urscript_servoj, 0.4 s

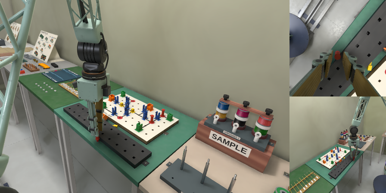R joints -36 28 133 0 20 96, 465 319 52, 0 0 -100, 87 50 -1, 31. Torso joints 57. Base. Camera 103 -249 530, 69 58 -43, 67 -74 7
servoj([-0.6316, 0.4855, 2.3191, 0.0037, 0.3415, 1.6741])
rq_move(210)
set_torso([0.057])
set_base([0.000, 0.000, 0.0000])

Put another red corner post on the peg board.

servoj([-0.6314, 0.4943, 2.3230, 0.0042, 0.3265, 1.6731])
